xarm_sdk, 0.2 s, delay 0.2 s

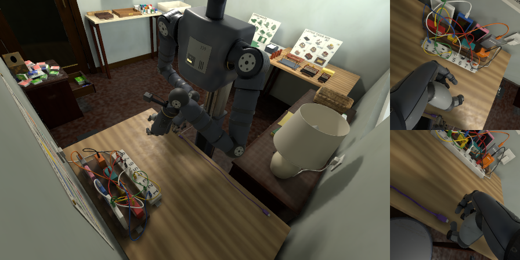R 157 -31 40, 0 1 -100, 100 -1 0, 10, tips 17 29 106, 18 65 108, 6 43 74, -10 40 66, -22 39 60. L 393 13 278, -9 -79 -60, -58 -45 68, 15, tips 15 -26 124, 15 -68 125, 7 -44 74, -10 -40 67, -21 -39 60. Base. Camera 708 497 856, -56 -42 -72, -69 71 12
right.set_servo_cartesian([157.3, -30.9, 40.2, -179.8, -0.6, 89.2])
right.set_gripper_position(87)
right.move_thumb(17.4, 29.2, 106.2)
right.move_index(17.5, 64.6, 107.5)
right.move_middle(6.1, 43.5, 74.1)
right.move_ring(-10.0, 40.0, 66.1)
right.move_little(-21.6, 39.2, 59.6)
left.set_servo_cartesian([393.0, 12.6, 278.1, 131.8, -24.8, -27.3])
left.set_gripper_position(132)
left.move_thumb(15.3, -25.8, 124.5)
left.move_index(15.5, -67.8, 125.2)
left.move_middle(6.7, -43.7, 74.3)
left.move_ring(-9.9, -40.0, 66.6)
left.move_little(-21.1, -38.8, 59.7)
base.move(0.0, 0.0, 0.0)

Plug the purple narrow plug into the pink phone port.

right.set_servo_cartesian([157.8, -29.4, 34.8, -179.8, -0.7, 89.1])
right.set_gripper_position(86)
right.move_thumb(17.5, 29.0, 106.3)
right.move_index(17.1, 64.7, 107.5)
right.move_middle(6.5, 43.7, 73.9)
right.move_ring(-10.0, 40.0, 66.0)
right.move_little(-21.4, 39.2, 59.7)
left.set_servo_cartesian([393.2, 12.9, 278.0, 131.4, -24.5, -27.0])
left.move_thumb(15.3, -25.1, 124.4)
left.move_index(15.5, -67.7, 125.1)
left.move_middle(6.6, -43.8, 74.5)
left.move_ring(-9.9, -40.0, 66.3)
left.move_little(-20.8, -38.7, 59.8)
base.move(0.2, 0.0, 0.0)
